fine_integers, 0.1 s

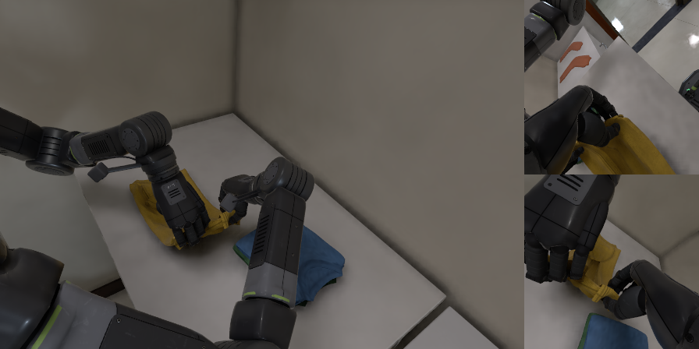R 438 -114 123, -7 11 -99, 18 98 10, 6, tips 16 40 123, 21 60 125, 4 61 125, -13 57 122, -27 58 110. L 325 -86 123, 15 6 -99, 17 98 9, 7, tips 16 -38 123, 21 -59 124, 4 -62 124, -13 -58 122, -28 -59 109. Base. Camera 86 -498 682, 58 51 -64, 70 -71 8
43829,-11378,12275,-2650,-30503,-1649,555,1594,4008,12323,2097,6027,12537,403,6099,12513,-1259,5664,12198,-2745,5797,10955,32489,-8553,12252,2623,29830,1147,729,1557,-3835,12285,2089,-5923,12441,397,-6204,12446,-1257,-5762,12201,-2794,-5901,10905,0,0,0

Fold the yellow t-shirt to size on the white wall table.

43532,-12768,12956,-2644,-30476,-1797,0,1591,4597,12130,2090,5424,12331,405,5801,12417,-1257,5475,12192,-2745,5698,10955,32191,-9943,12847,2636,29843,1293,0,1623,-4271,12152,2070,-5696,12374,402,-6080,12399,-1254,-5726,12191,-2786,-5897,10907,-7,-20,-4
